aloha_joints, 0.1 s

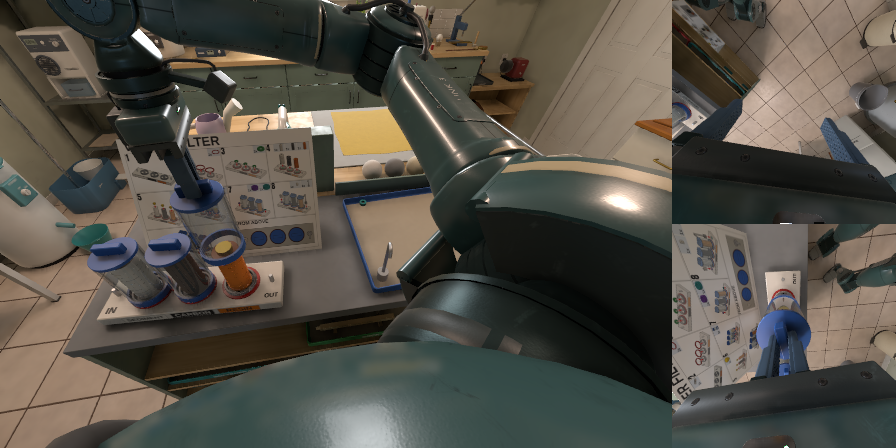R joints 106 33 -86 96 105 -101 3, 449 -118 1178, -1 1 -100, -89 46 1, 13. L joints 140 85 -110 112 -74 115 -150, 330 419 1206, 0 0 -100, 0 100 0, 110. Torso joints 475. Base. Head -45 46. Camera 87 -57 1404, 49 -49 -72, -71 -71 0
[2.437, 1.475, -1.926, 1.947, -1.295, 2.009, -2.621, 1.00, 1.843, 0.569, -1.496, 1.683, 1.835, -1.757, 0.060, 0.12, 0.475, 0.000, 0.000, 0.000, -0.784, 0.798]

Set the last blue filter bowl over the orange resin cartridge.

[2.439, 1.473, -1.925, 1.945, -1.293, 2.012, -2.621, 1.00, 1.777, 0.590, -1.561, 1.737, 1.770, -1.661, 0.068, 0.00, 0.473, 0.000, 0.000, 0.000, -0.782, 0.798]
